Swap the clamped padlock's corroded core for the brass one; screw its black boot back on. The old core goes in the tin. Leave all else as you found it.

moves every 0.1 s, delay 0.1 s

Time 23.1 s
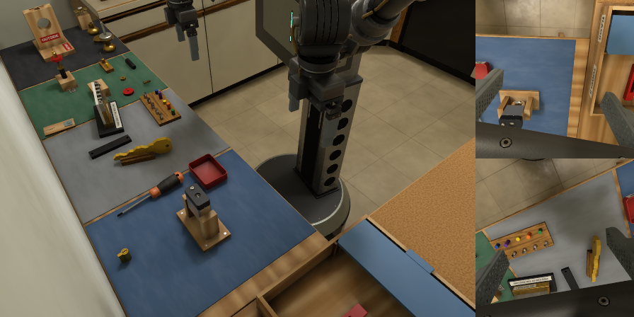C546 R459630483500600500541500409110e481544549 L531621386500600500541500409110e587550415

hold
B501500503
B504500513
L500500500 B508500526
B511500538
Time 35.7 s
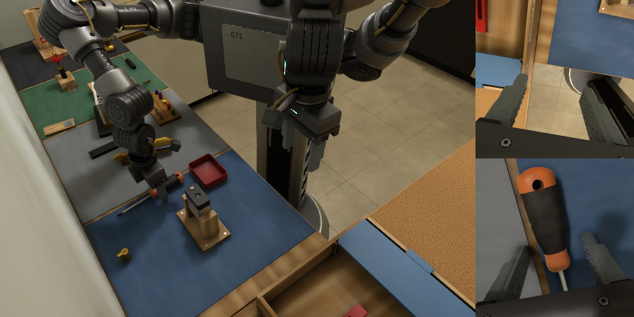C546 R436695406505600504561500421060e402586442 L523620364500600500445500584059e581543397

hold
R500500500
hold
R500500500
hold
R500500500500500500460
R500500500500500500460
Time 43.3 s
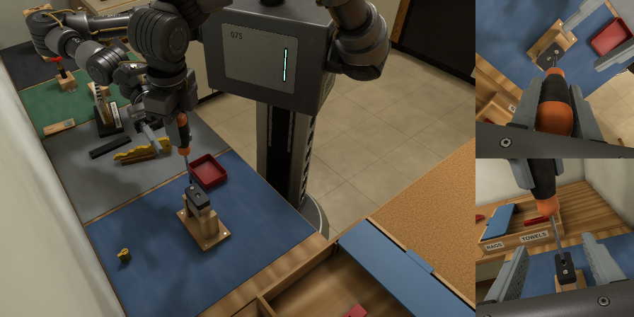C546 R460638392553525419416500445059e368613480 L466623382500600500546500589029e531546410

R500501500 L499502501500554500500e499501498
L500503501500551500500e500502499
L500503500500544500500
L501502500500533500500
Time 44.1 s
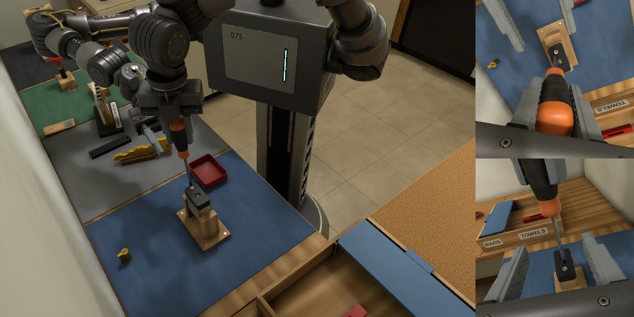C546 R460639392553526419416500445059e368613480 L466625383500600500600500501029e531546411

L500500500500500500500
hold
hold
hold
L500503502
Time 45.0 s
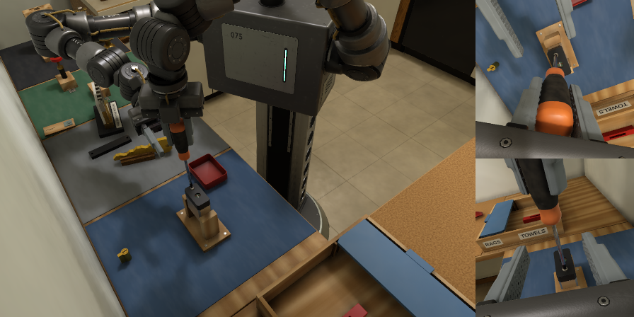C546 R460639392553526419416500445059e368613480 L466627384500600500600500500029e531547410

L500505500500455501500
L500505499501443501500
L500505498502440501500
L500504498501441501500
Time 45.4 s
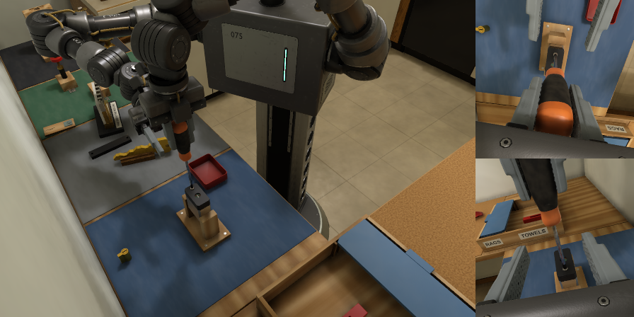C546 R460639392553525419416500445059e368613480 L466628384500600499580500560029e530549406

L500504499501441501500
L500504499501440501500
L500504499501444501500
L500504499501464500500
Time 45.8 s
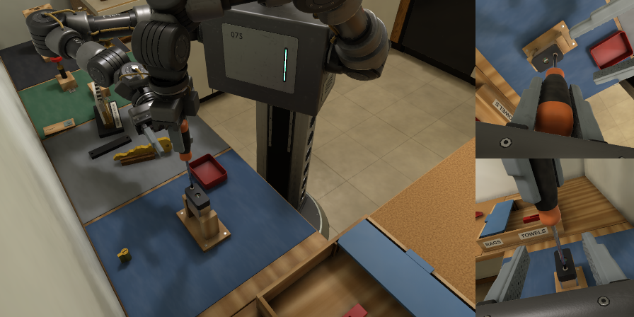C546 R460639392553525419416500445059e368613480 L466628383500600499509501600029e530553401

L500504499501486500500
hold
hold
L500504500500500500500
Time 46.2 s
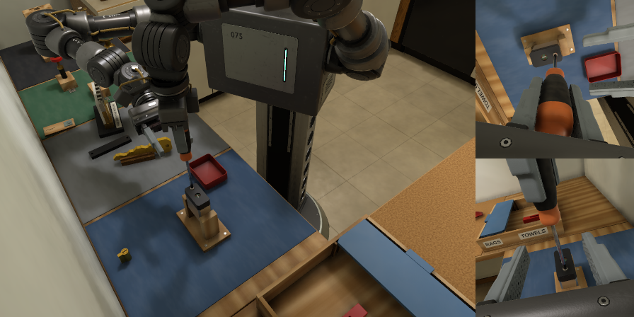C546 R460639392553525419416500445059e368613480 L466628383500600500487500599029e529555399

hold
hold
L500504499501476500500e500502498
L501504499501453500500e501501498
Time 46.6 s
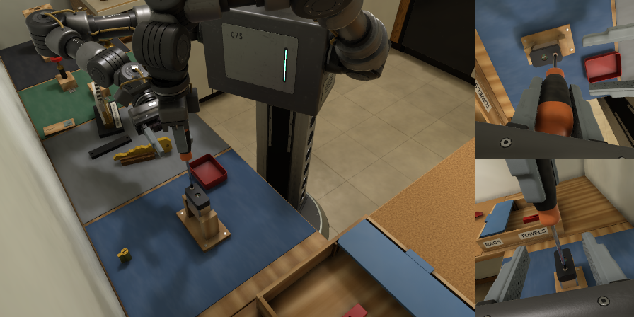C546 R460639392553525419416500445059e368613480 L466628383500600500484500599029e530555399

L501504500500442500500e501501497
L501504500500441500500e501501497
L501504500501440500500e500501498
L500504500501440500500e500501499
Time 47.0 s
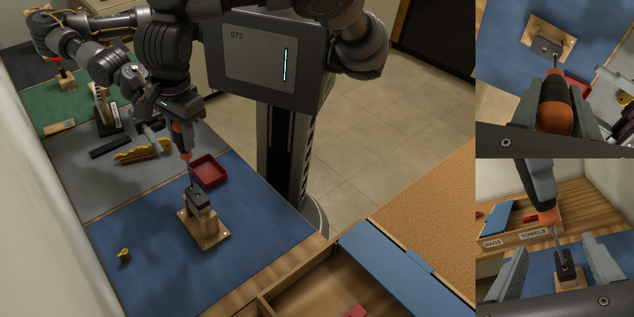C546 R460639392553525419416500445059e368613480 L467628383500600500417500556029e530554399

L500504501501440500500e500501499
L500504501501441500500e500501498
L500504501501441500500e500502497
L500504501501441500500e499502497
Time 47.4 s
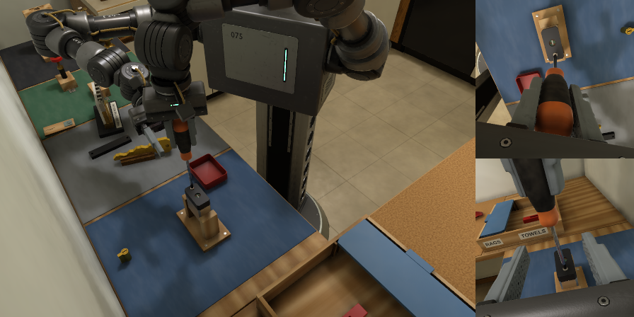C546 R460639392553526419416500445059e368613480 L467628383500600500401499484029e531554399

L500504501501440500500e499501498
L499504501501440500500e499502498
L499504501501441500500e499502498
L499504501501441500500e499502499
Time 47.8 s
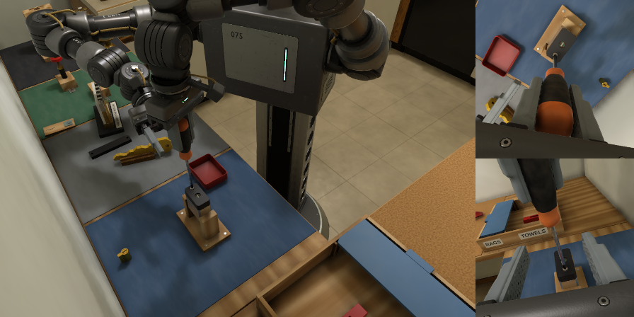C546 R460639392553526419416500445059e368613480 L467628384500600499456499410029e531554399

L499504501501441500500e499502499
L498504501501440500500e498503498
L498504500501440500500e498504496
L498504500501444500500e498507493
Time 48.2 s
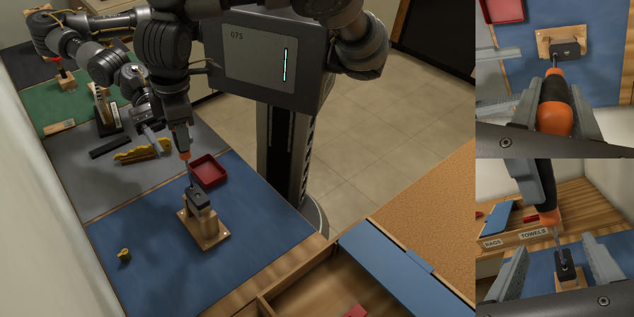C546 R460639392553526419416500445059e368613480 L467628384500600499539499408029e530554399

L499504500501464501500e499507493
hold
hold
L499504500501500500500
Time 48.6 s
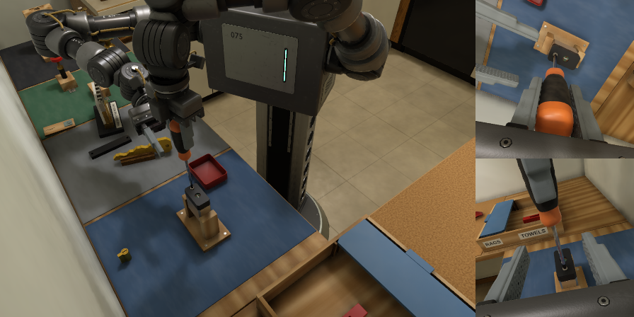C546 R460639392553526419416500445059e368613480 L466628384500600499573499432029e529556398

hold
L499504500501500500500
L500501500
L500496500
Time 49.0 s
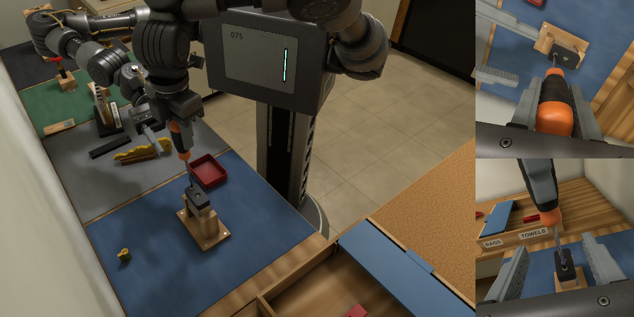C546 R460639392553525419416500445059e368613480 L466628384500600499573499432029e529556398

L500493500501514500500e502492508
L500494501500537500500e503487512
L501498501500554500500e505487512
L502499500500561500500
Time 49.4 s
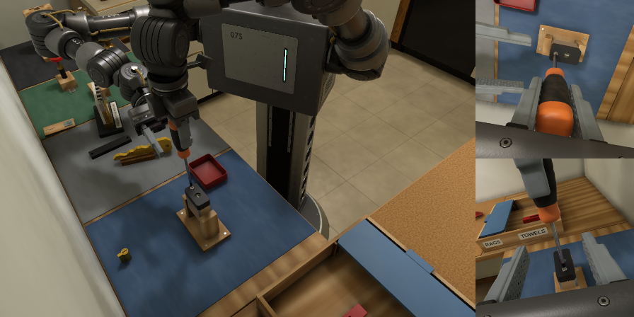C546 R460639392553526419416500445059e368613480 L466626384500600500555500417029e530553401

L502500499500562500500
L501500499500562500500
L501500499500562500500
L501499500500562500500
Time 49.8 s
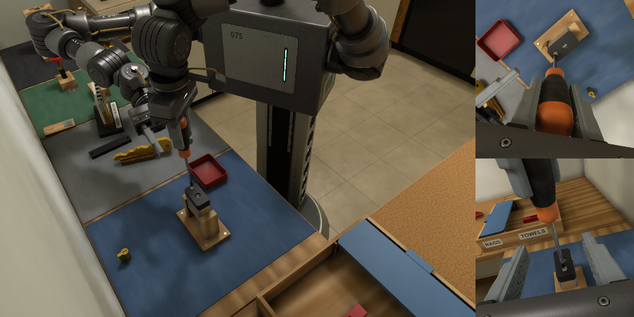C546 R460639392553526419416500445059e368613480 L467626384500600500460500408029e531549405

L500499500500561501500
L500500499500562500500e501499503
L500500498500562500500e500501499
L500501498500562500500e500501499
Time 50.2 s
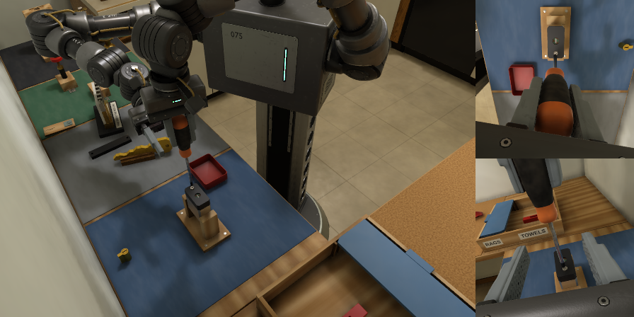C546 R460639392553526419416500445059e368613480 L467626384500600500404500472029e532547409

L499500499500562500500e500500501
L499500500499561500500e500501500
L499499500499562500500e500501500
L500500500500562500500e500500500
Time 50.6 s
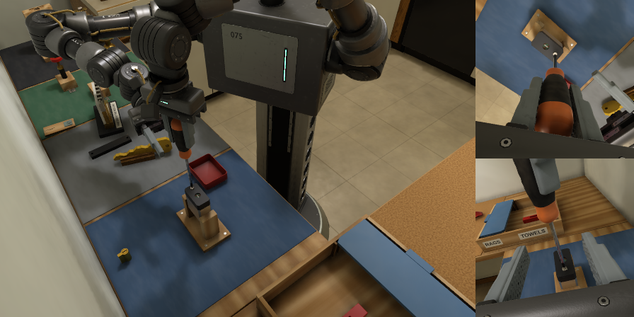C546 R460639392553526419416500445059e368613480 L466626383500600500412500547029e531547409

L500500500500562500500e500500500
L499500500500562500500e500500500
L499500501500562500500e499500501
L499500501500562500500e499500501
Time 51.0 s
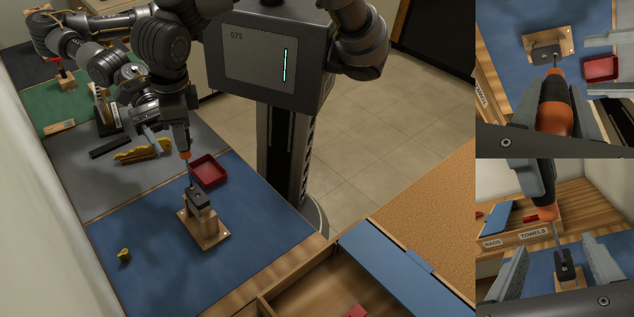C546 R460639392553526419416500445059e368613480 L466626383500600500492500600029e531547409

L500500501500562500500e500500500
L500500501500562500500e499500500
L500502501500549500500e499501498
L500505500500525500500
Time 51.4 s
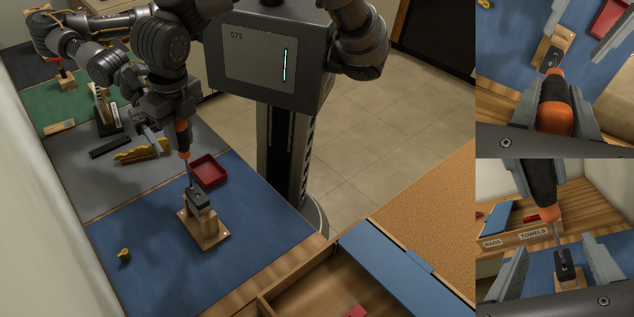C546 R460639392553526419416500445059e368613480 L466627383500600500572500570029e531547409

L500506500500494500500
L500504500500464500500
L500502499500445500500
L501502498501438501500
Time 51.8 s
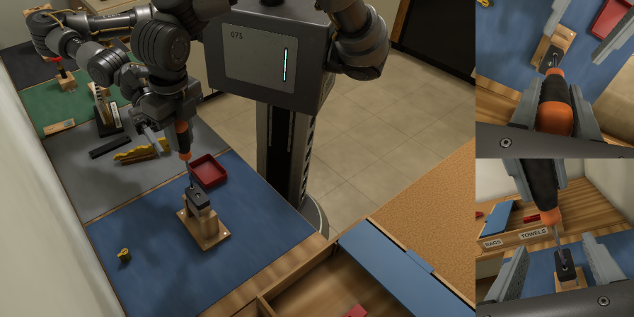C546 R460639392553525419416500445059e368613480 L466628384500600499556500583029e530548407

L501503499501437501500
L501502499500437501500
L501503500500437501500
L501503499501437501500e500508489
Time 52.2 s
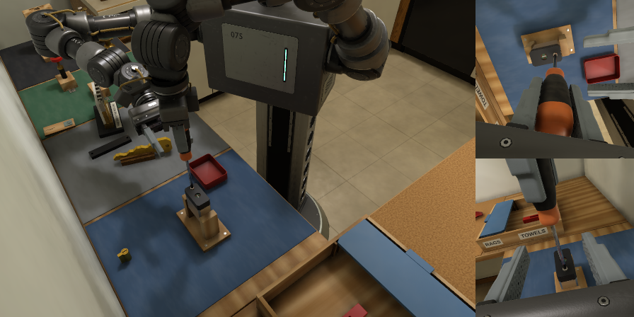C546 R460639392553526419416500445059e368613480 L466628383500600499472501596029e530552402

L501503500501437500500
L501503500501437500500e501503496
L501503501500437500500e502500498
L501503501500436500500e502499499
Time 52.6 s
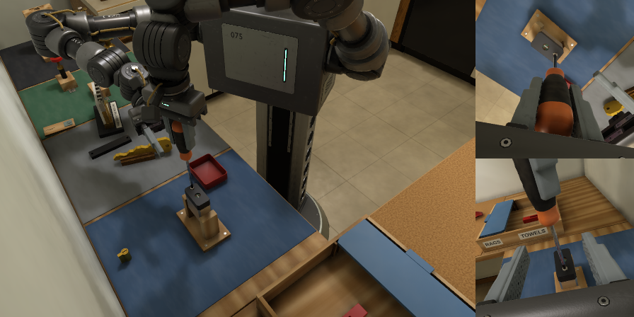C546 R460639392553526419416500445059e368613480 L467628383500600500408500539029e530555399

L500503501500437500500e500500500
L500503501501437500500e500501499
L500503501501437500500e499502499
L500503501501437500500e499501499
